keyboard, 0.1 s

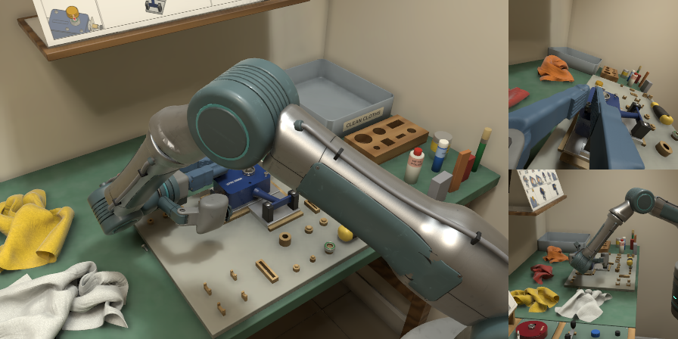R -67 590 790, 70 15 70, 70 0 -71, 8. Base. Camera 695, 0 60 80, 100 0 0

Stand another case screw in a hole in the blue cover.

> f1
